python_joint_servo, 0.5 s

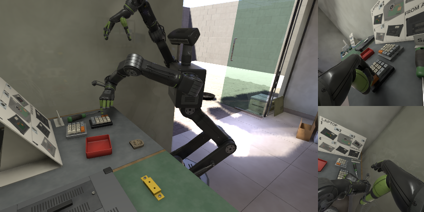R joints 148 -15 -95 35 -69 100 -128, 425 113 449, 0 0 -100, 100 0 0, 96, tips 15 -12 123, 21 106 124, 4 106 125, -13 107 122, -28 104 102. L joints 111 3 -128 79 90 -110 153, 522 164 52, 10 35 -93, -3 -93 -35, 0, tips 21 -44 80, 17 -48 125, 6 -44 74, -10 -40 66, -23 -39 60. Torso joints 310. Base. Camera 331 1082 456, -13 -92 -37, -99 12 4
right.servo_j([2.585, -0.267, -1.660, 0.619, -1.212, 1.752, -2.240])
right.gripper.move(0.096)
right.move_thumb(0.015, -0.012, 0.123)
right.move_index(0.021, 0.106, 0.124)
right.move_middle(0.004, 0.106, 0.125)
right.move_ring(-0.013, 0.107, 0.122)
right.move_little(-0.028, 0.104, 0.102)
left.servo_j([1.938, 0.044, -2.238, 1.384, 1.564, -1.919, 2.666])
left.gripper.move(0.000)
left.move_thumb(0.021, -0.044, 0.080)
left.move_index(0.017, -0.048, 0.125)
left.move_middle(0.006, -0.044, 0.074)
left.move_ring(-0.010, -0.040, 0.066)
left.move_little(-0.023, -0.039, 0.060)
torso.move(0.310)
base.move(0.000, 0.000, 0.000)

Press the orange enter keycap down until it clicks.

right.servo_j([2.582, -0.269, -1.661, 0.614, -1.213, 1.751, -2.242])
left.servo_j([1.908, 0.025, -2.227, 1.403, 1.573, -1.927, 2.723])
left.move_thumb(0.022, -0.044, 0.081)
left.move_middle(0.007, -0.044, 0.074)
left.move_ring(-0.010, -0.040, 0.067)
left.move_little(-0.022, -0.039, 0.060)
